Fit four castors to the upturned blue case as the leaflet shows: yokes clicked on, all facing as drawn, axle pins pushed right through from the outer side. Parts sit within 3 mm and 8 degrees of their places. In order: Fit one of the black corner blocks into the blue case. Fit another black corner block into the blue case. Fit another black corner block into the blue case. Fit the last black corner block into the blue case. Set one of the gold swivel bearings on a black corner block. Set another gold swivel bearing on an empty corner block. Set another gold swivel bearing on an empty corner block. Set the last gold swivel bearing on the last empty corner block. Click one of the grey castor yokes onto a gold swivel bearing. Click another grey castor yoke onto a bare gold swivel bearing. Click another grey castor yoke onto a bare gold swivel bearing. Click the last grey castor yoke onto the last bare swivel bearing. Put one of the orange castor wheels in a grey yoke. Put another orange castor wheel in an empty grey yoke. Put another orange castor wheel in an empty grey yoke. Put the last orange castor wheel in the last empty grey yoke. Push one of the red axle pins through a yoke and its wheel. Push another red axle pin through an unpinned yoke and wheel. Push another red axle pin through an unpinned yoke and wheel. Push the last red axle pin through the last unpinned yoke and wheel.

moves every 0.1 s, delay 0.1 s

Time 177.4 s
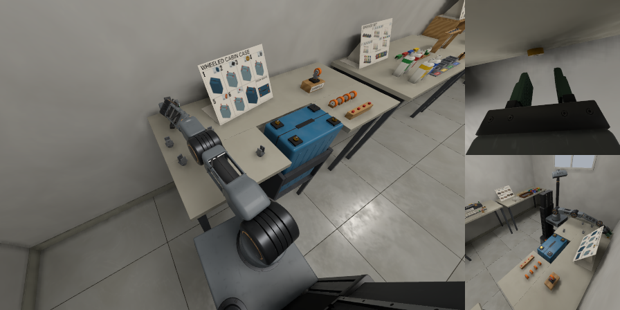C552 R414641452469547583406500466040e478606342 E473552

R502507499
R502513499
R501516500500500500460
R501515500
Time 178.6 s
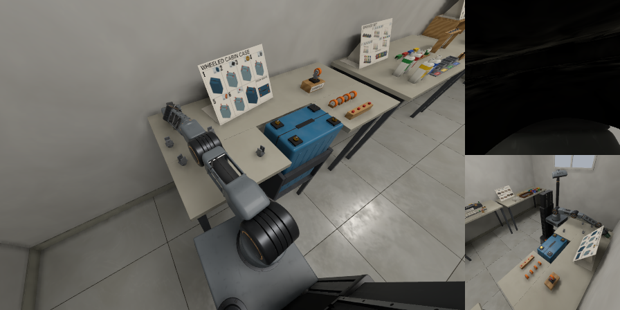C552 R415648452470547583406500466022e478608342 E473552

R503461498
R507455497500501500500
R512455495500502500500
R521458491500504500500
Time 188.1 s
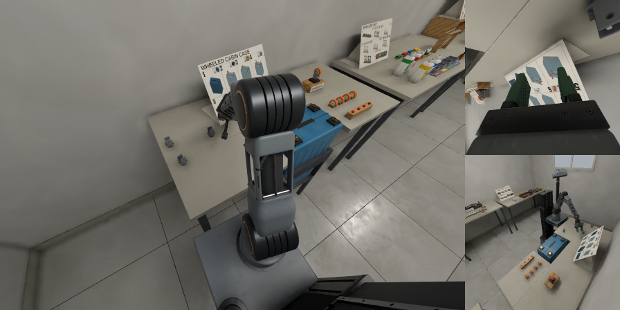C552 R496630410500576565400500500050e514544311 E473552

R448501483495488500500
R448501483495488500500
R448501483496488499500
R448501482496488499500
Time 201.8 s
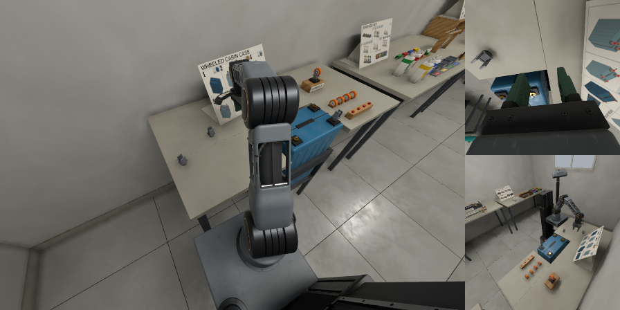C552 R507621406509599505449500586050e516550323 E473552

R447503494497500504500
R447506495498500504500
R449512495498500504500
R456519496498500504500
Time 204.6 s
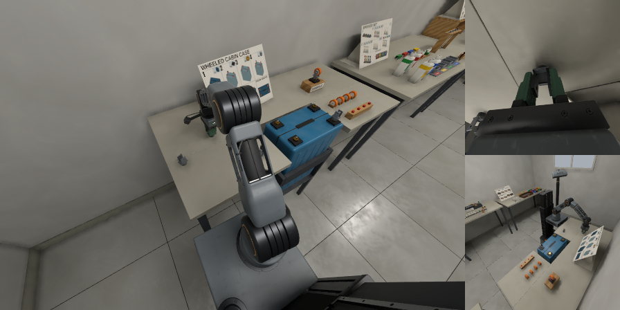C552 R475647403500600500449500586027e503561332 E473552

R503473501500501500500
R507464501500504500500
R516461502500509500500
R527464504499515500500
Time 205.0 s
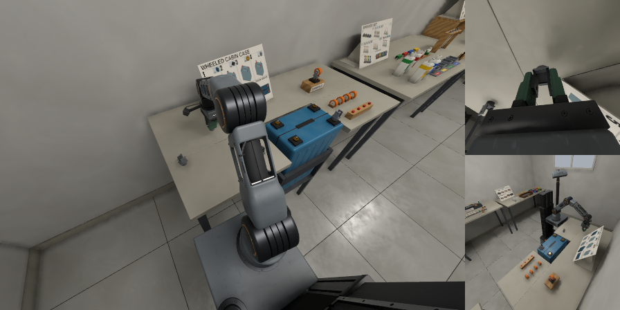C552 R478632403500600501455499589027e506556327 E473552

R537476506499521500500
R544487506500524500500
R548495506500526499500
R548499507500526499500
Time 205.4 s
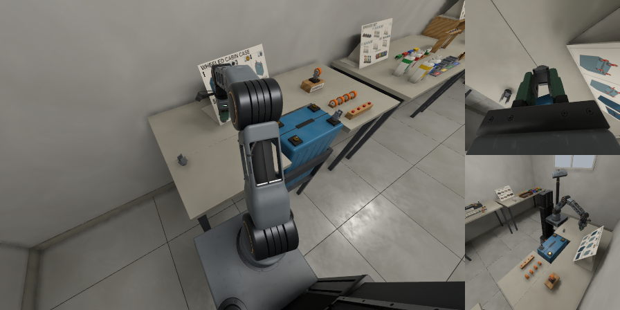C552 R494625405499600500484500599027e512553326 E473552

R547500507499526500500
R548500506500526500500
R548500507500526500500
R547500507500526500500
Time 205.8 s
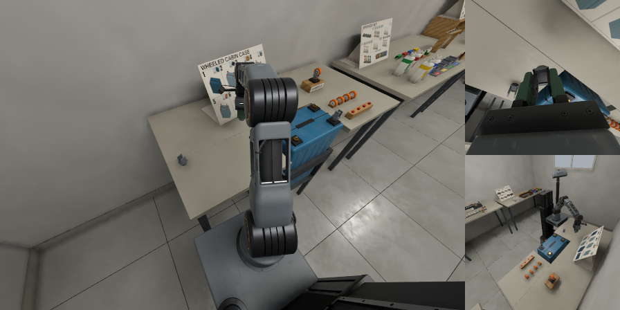C552 R515625408500600500524500597027e520553327 E473552

R548500507500527499500
R548500506500526499500
R547500507500526500500
R546500507500526500500
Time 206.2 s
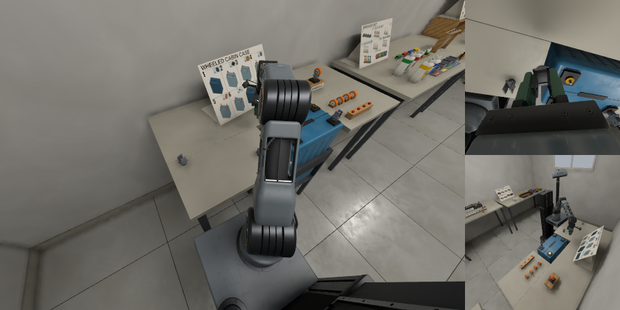C552 R537625411500600500561500579027e527555329 E473552

R542500506500523500500
R536500504500519500500
R525500503500514499500
R515500502500508499500
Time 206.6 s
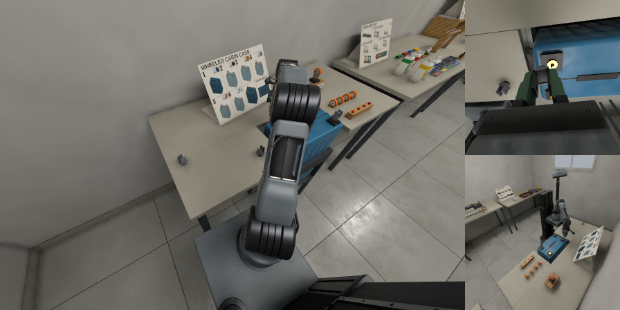C552 R554625413500600500584500555027e535558332 E473552

R506500501500504500500
R502500500500501500500
hold
hold
hold
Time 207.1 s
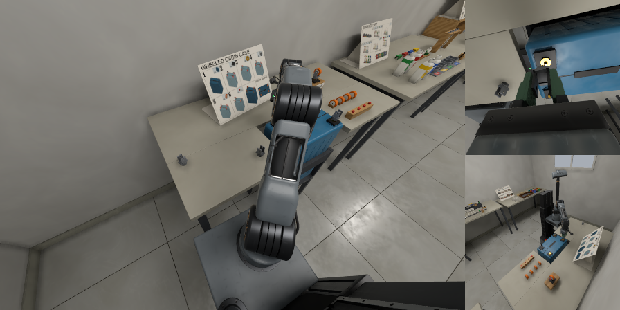C552 R557625413500600500586500550027e537559333 E473552

R502504500
R505508499
R506513499
R504514499
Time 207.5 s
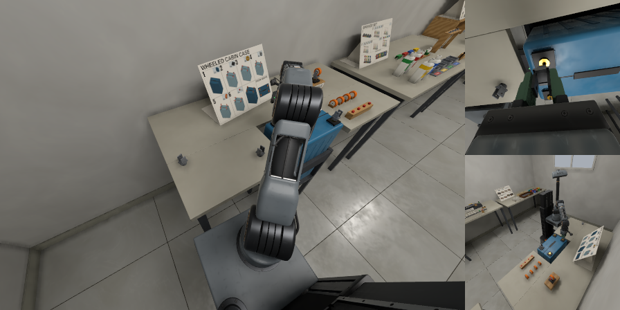C552 R558627413500600500586500550027e537560333 E473552

R502513500
R501510500
R500511500
R500512500
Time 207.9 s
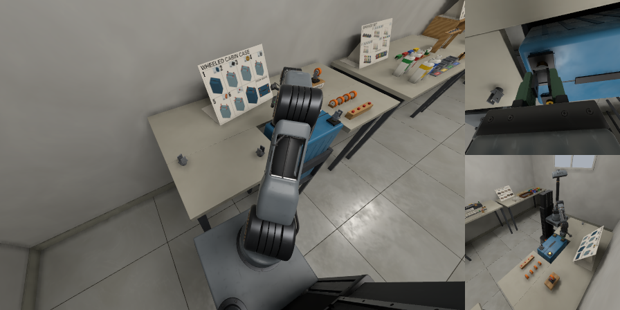C552 R559633413500600500586500550027e538561334 E473552

R500512500
R500511500
R500512500
hold
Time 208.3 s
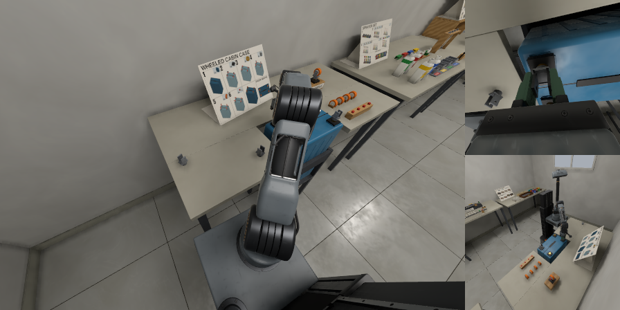C552 R559635413500600501586500550027e538562335 E473552

hold
R500507500
R500504500
R500501500
R500498500
R500497500
hold
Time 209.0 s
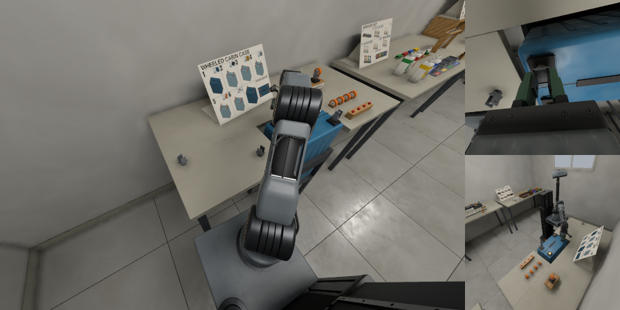C552 R559635413500600500586500550027e538561334 E473552

hold
R500498500
R500500500
hold
hold
R500500500500500500518
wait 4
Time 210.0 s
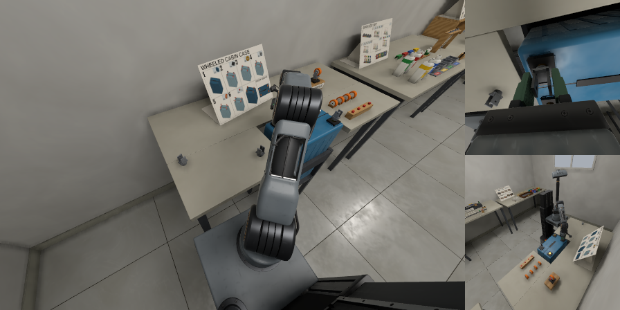C552 R559635413500600500586500550037e538561334 E473552

hold
hold
hold
R500494500
R500487500500500500505
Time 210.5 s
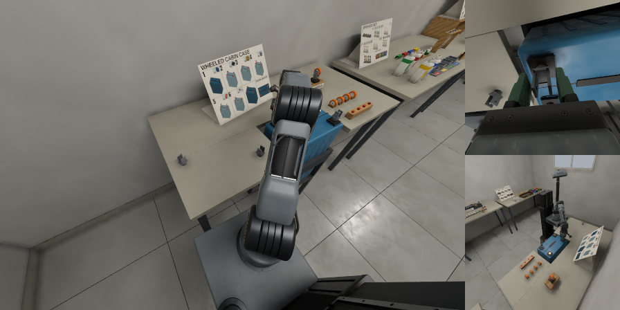C552 R559635413500600500586500550045e538561334 E473552

R500480499
R498477497
R492480488500499500500
R486487477500498500500
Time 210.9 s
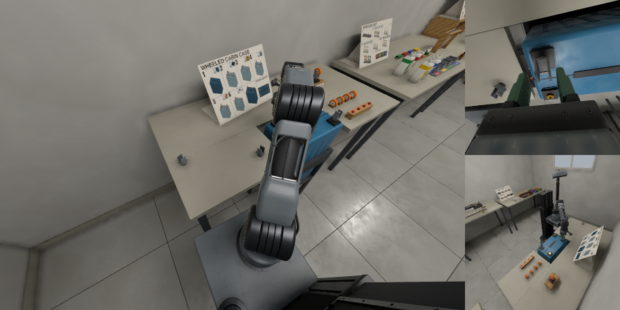C552 R558626412500600500586500551050e537559332 E473552

R480492466500498500500
R476496459499497500500
R474499456499497500500
R473502455500497501500
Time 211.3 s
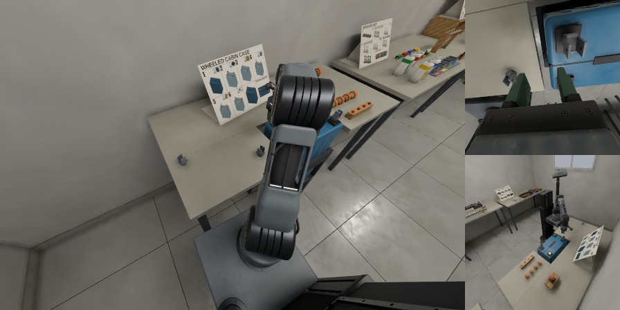C552 R549623396500600500584500554050e533548320 E473552

R474505455500497501500
R474509456499497500500
R478516462499497500500
R483522471
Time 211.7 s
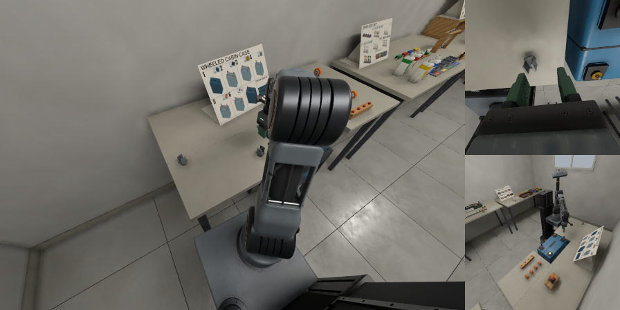C552 R537626377500600500582500558050e527540303 E473552

R490520483499499500500
R496515493
R499508498
hold
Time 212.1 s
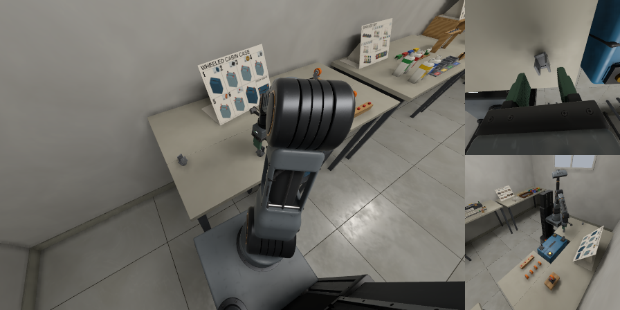C552 R533634370500600500581500559050e526539299 E473552

hold
R500500501
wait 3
R500502500500496500500
R500504500501492500500
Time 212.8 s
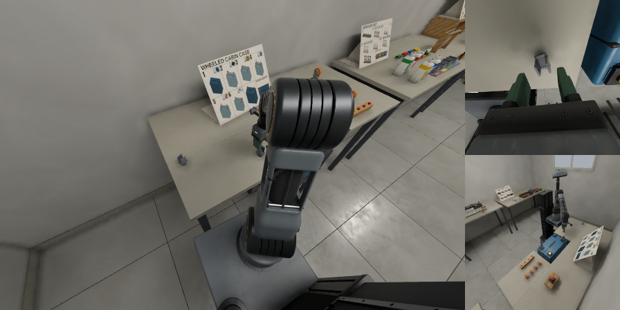C552 R533634371500600500581500559050e526539300 E473552

R500509501501488500500
R500514501500487500500
R500520500500492500500
R500523499500497500460
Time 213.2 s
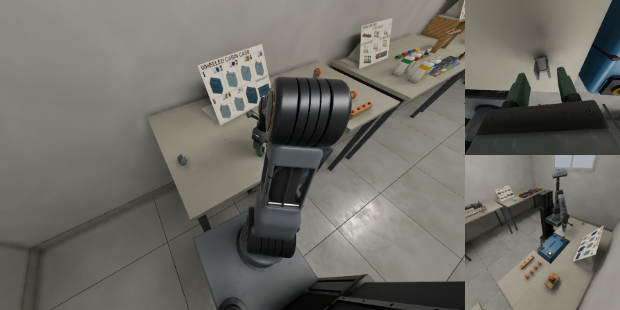C552 R533638371500600500570500571050e526540302 E473552

R501520500500500500460
R501514501500500500460
R500507500500500500460
R499502499500500500463
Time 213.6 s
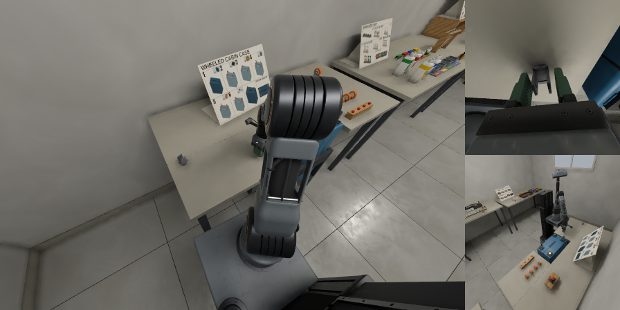C552 R534647371500600500568500573037e527542307 E473552

hold
R500500500
hold
hold
R500494500
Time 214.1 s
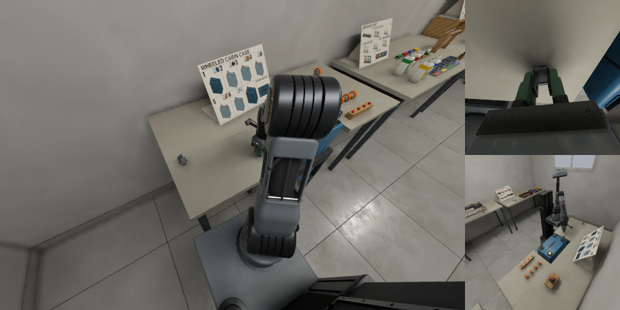C552 R533647371500600500568500573027e527542307 E473552

R501486500
R502474501500501500500
R506465503
R515462506500503500500
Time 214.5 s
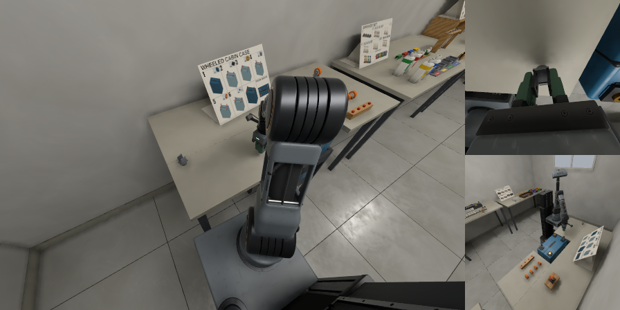C552 R534639371500600500569500573027e526540304 E473552

R524465509500505500500
R534475513500507500500
R543486516500509500500
R548495518499510500500
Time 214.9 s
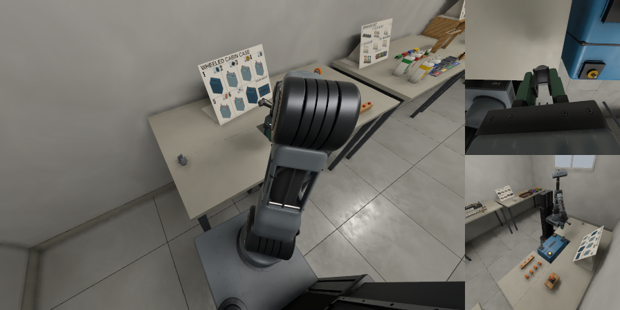C552 R549625376499600500576500565027e530540302 E473552

R549499518500510500500
R545500517500509499500
R539501514500508499500
R528501510500506499500
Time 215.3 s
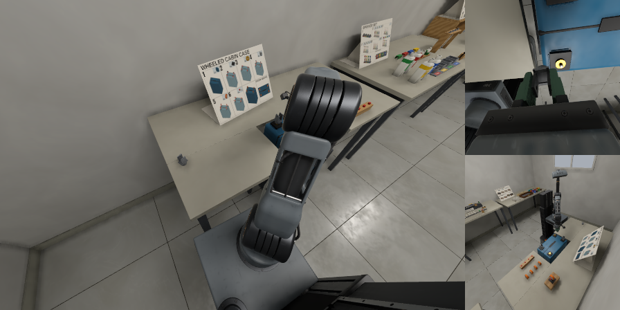C552 R569625383499600500584501553027e538545311 E473552

R517501506500504500500
R507500503
hold
hold
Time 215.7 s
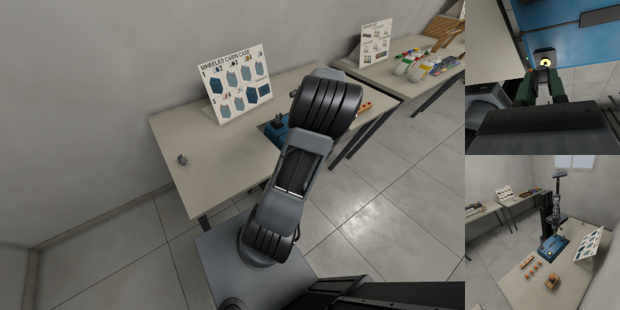C552 R573625385499600500586501550027e540546313 E473552

hold
hold
R502504499
R504508499
R505512499
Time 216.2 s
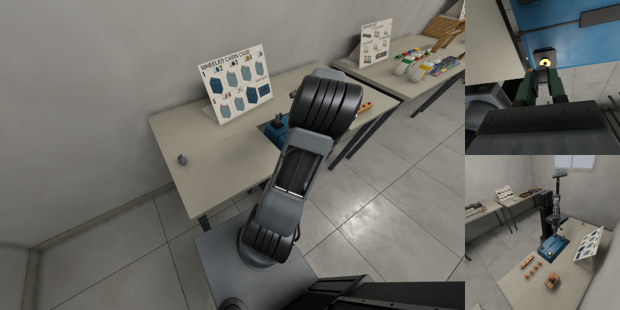C552 R574626385499600500586501551027e540546314 E473552

R504514499
R502513499501500499500
R500511500
R500511500
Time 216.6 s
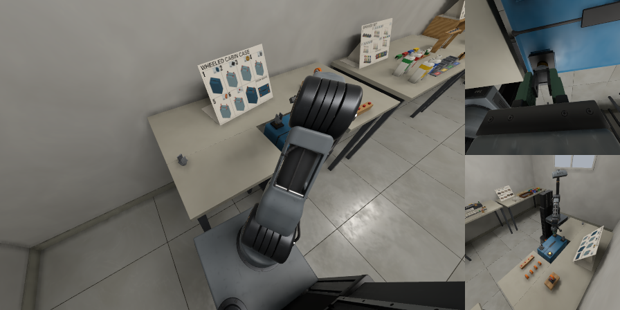C552 R575632384500600500586500551027e541548315 E473552

R500512500
R500511500
R500511500
hold
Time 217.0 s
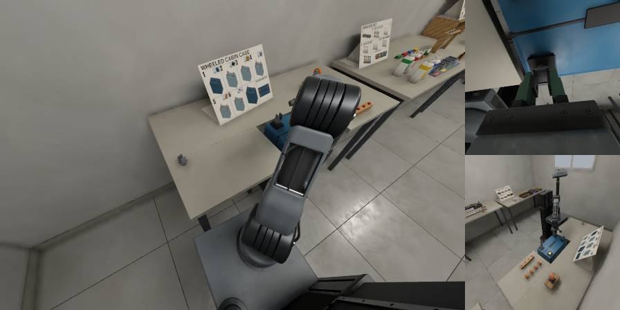C552 R575635385500600501586500551027e542548317 E473552

hold
R499507500
R499504500
R500501500
R500498500
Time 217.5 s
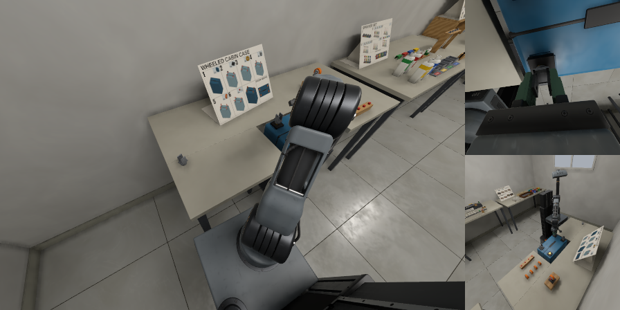C552 R575635385500600501586499551027e542548316 E473552

R500497500
hold
hold
R499498500
R499500500
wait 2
R500500500500500501518
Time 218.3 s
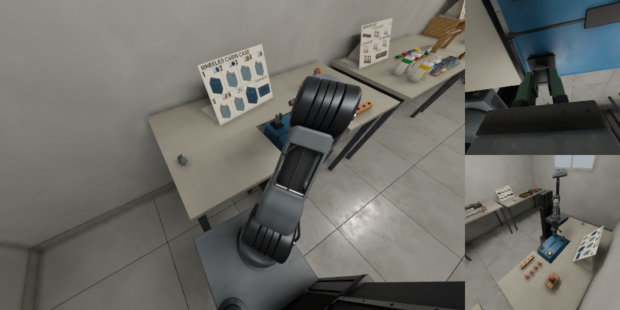C552 R575635384500600501586499551027e542548316 E473552

hold
hold
hold
hold
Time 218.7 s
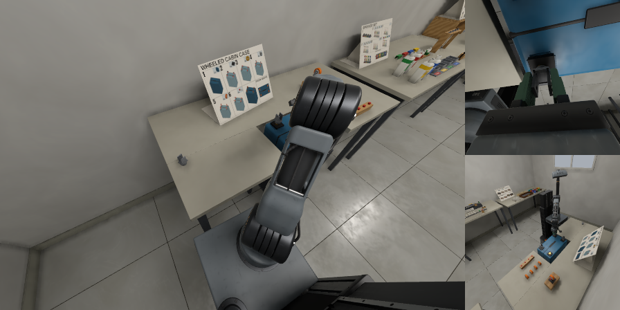C552 R575635384500600501586500551034e542548316 E473552

hold
hold
hold
R500494500
R500486500500500500505
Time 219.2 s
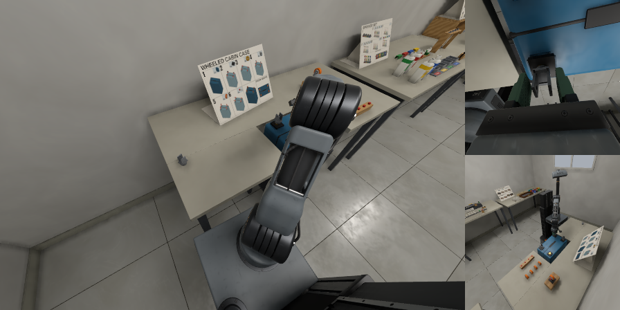C552 R575635384499600501586500551045e542548316 E473552

R499474500
R498464499
R495458498
R491458496
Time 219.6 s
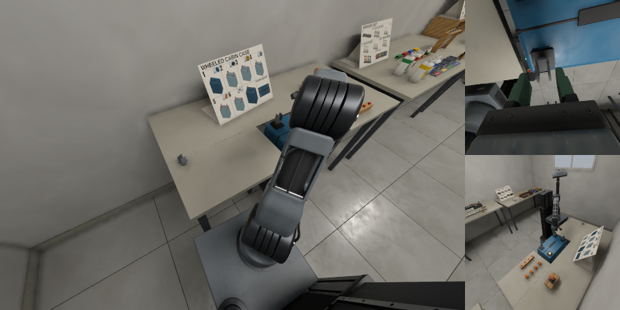C552 R575624384500600501586500550045e540546312 E473552

R482461492
R472466488
R462478484
R456489481499500500500
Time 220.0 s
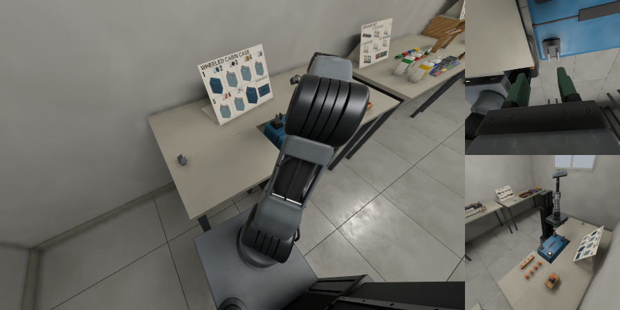C552 R567606381500600501586500550050e534541304 E473552

R453496479
R451499479
R451501479
R451501479
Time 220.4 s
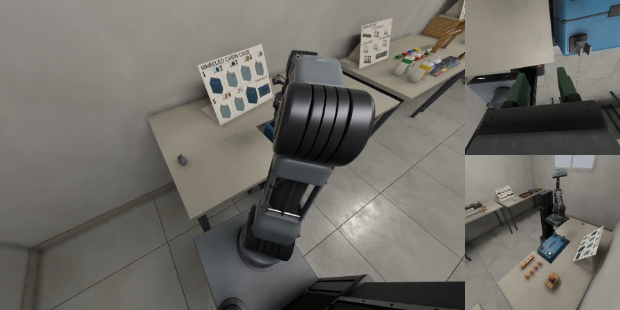C552 R547604372500600500586499550050e527538292 E473552

R450500478
R451500478
R454501480
R460501483
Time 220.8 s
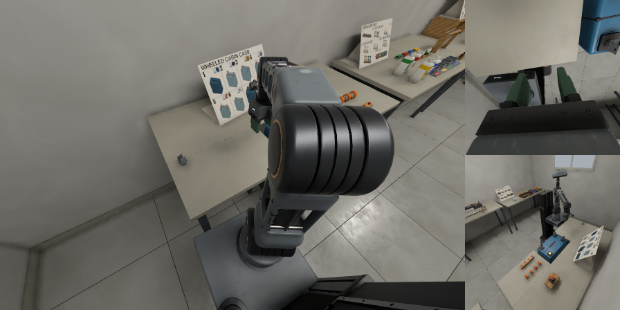C552 R525604363501600501586499550050e524536280 E473552

R471501488
R482501492
R491500497
R497500499
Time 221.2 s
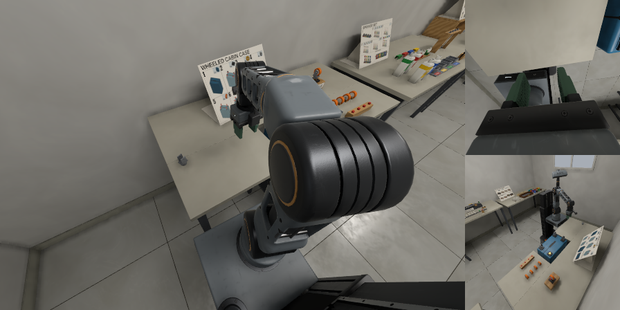C552 R512604357501600500586499550050e524536275 E473552

hold
hold
hold
B499500496
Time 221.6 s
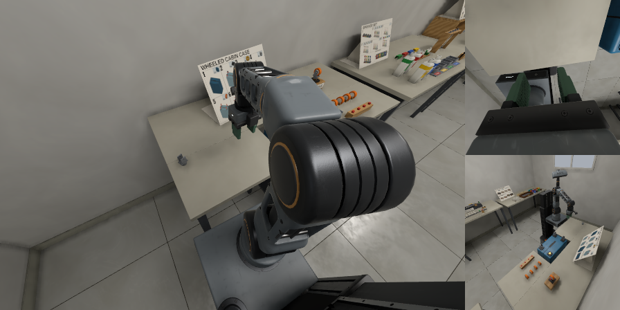C552 R511604357500600500586500550050e524536275 E473552

B496500489
B493500480
B490500473
R501500500 B487500465
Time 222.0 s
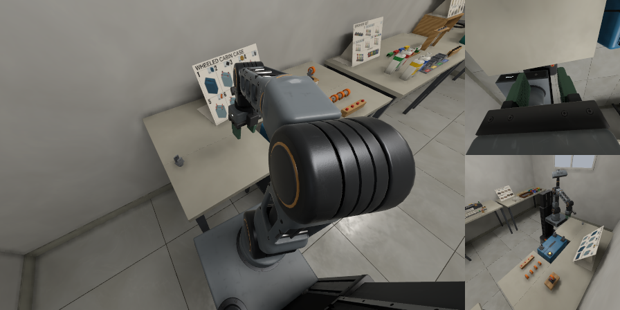C552 R511604357500600500586500550050e524536276 E473552

R501500500 B484501458
B482501451
B480501447
B478501442
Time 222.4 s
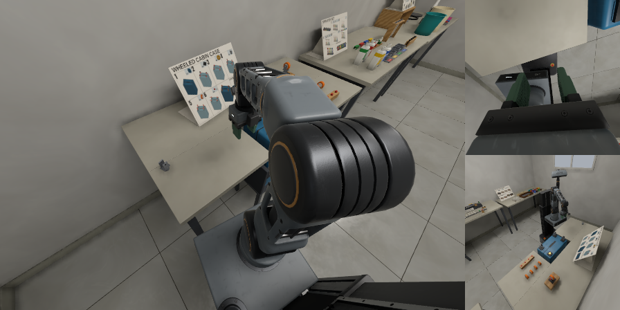C552 R512604357500600500586500550050e523536276 E473552

B476501436
B474502430
R501500500 B472502426
B471502424
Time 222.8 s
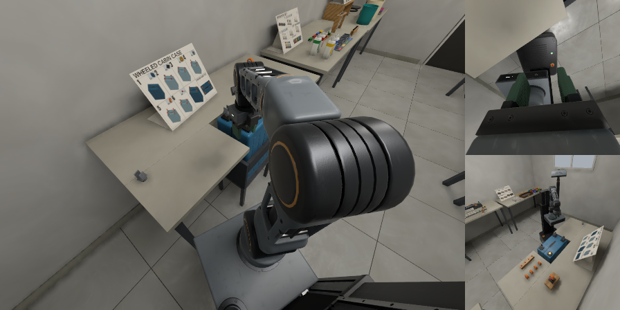C552 R512604357500600500586500550050e523536276 E473552

B470502423
B470502420
B470503419
B469503418
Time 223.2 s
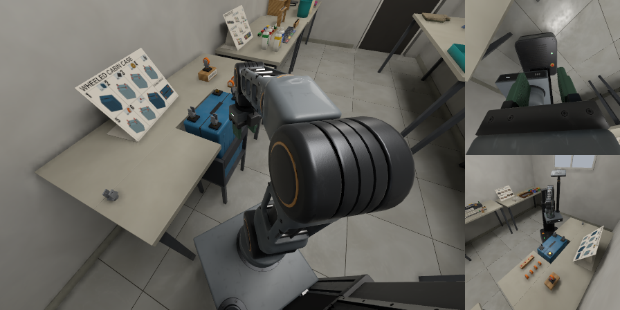C552 R512604357500600500586500550050e523536277 E473552

B469503420
B470502422
B471502423
B472502425
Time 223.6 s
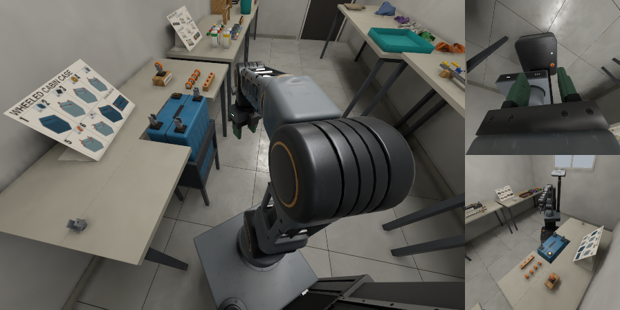C552 R512604357500600500586500550050e523536276 E473552

B473502428
B474502433
B476502437
B478502443
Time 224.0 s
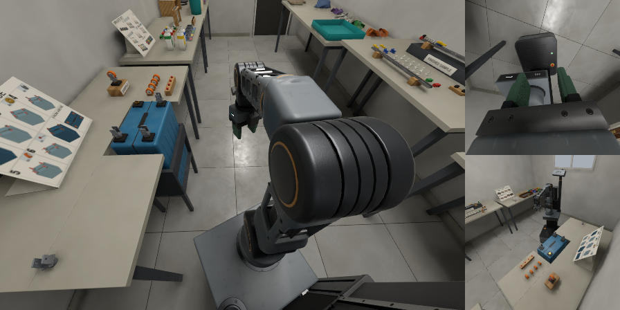C552 R512604357500600500586500550050e523536276 E473552

R499500500 B481502449
B483501456
B485501462
B488501468
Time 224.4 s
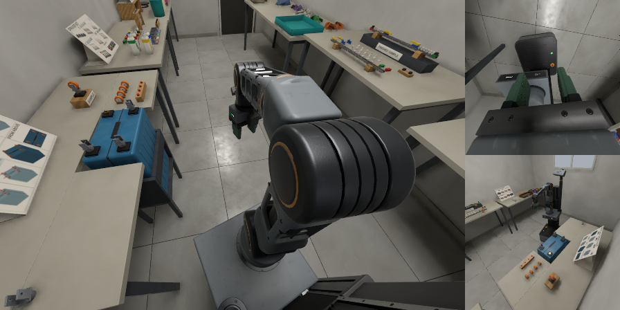C552 R512604357500600500586500550050e524536276 E473552

B491501474
R499500501 B494501482
R499500500 B497501490
B500501496
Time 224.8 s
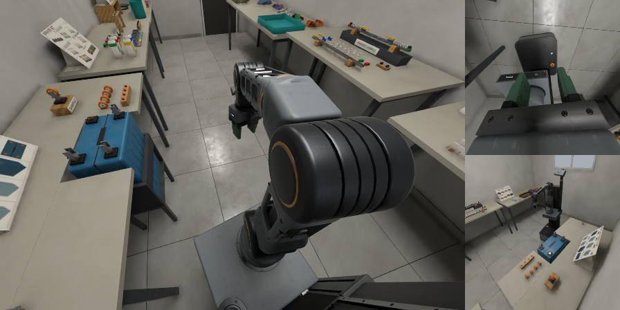C552 R512604357500600500586500550050e524536275 E473552

B507501496
B516501492
B524500485
B532500478
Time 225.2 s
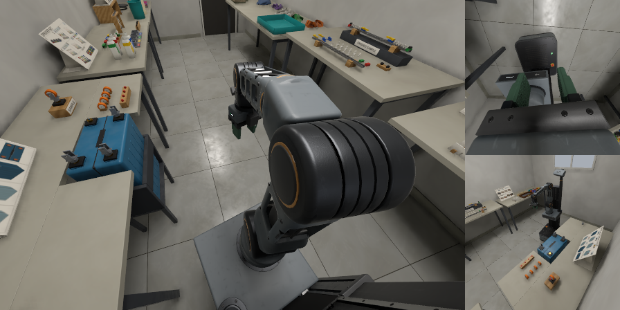C552 R511604357500600500586500550050e525536274 E473552

B539500475
B546499472
B553498468
B558498467
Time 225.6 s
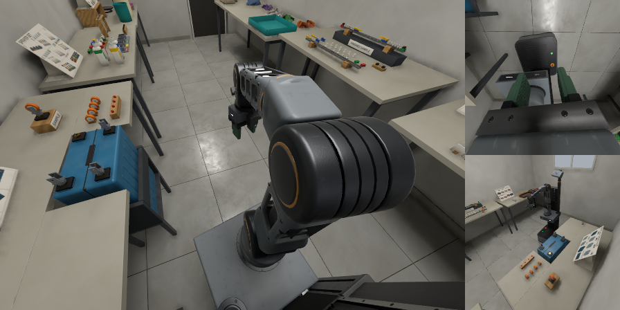C552 R511604357500600500586500550050e525536273 E473552

R500500501 B562498467
B565497464
B568497463
B569497465
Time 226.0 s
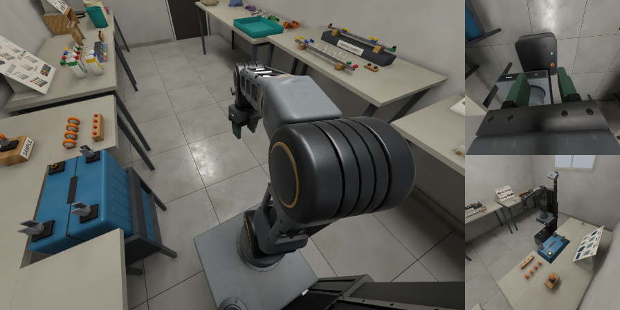C552 R512604357500600500586500550050e526536272 E473552

B569497466
B568497466
B567497469
B564497471
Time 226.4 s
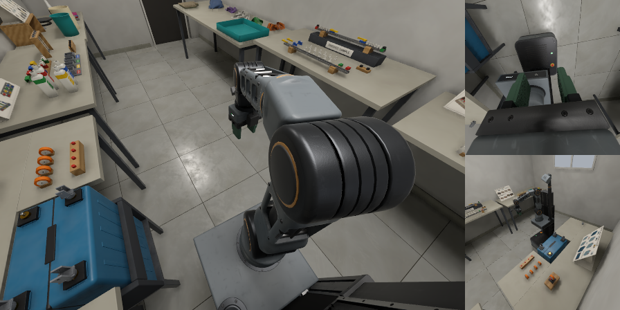C552 R512604357500600500586500550050e526536272 E473552

B559497473
B554498476
B548498481
B541498483
